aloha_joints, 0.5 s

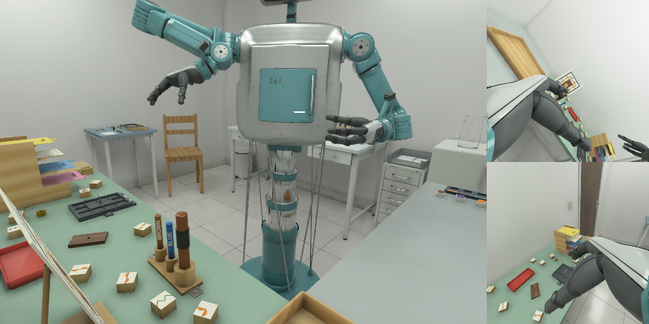R joints 118 49 -131 144 -119 115 34, 369 -345 360, 66 -21 -72, -30 -95 0, 96, tips 15 -12 123, 21 106 124, 4 106 125. L joints -2 33 -10 111 107 -38 31, 410 129 308, -2 -99 12, -97 5 23, 96, tips 15 12 123, 24 -105 124, 6 -106 125. Torso joints 436. Base. Camera 1146 34 417, -94 -17 -28, -18 98 1
[-0.037, 0.580, -0.169, 1.937, 1.874, -0.655, 0.546, 1.00, 0.015, 0.012, 0.123, 0.024, -0.105, 0.124, 0.006, -0.106, 0.125, 2.062, 0.847, -2.282, 2.510, -2.071, 2.010, 0.596, 1.00, 0.015, -0.012, 0.123, 0.021, 0.106, 0.124, 0.004, 0.106, 0.125, 0.436, 0.000, 0.000, 0.000]

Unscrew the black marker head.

[-0.034, 0.580, -0.172, 1.937, 1.871, -0.654, 0.548, 1.00, 0.015, 0.012, 0.123, 0.023, -0.105, 0.124, 0.006, -0.106, 0.125, 2.062, 0.850, -2.284, 2.508, -2.075, 2.007, 0.591, 1.00, 0.015, -0.012, 0.123, 0.021, 0.106, 0.124, 0.004, 0.106, 0.125, 0.436, 0.087, -0.057, -0.125]
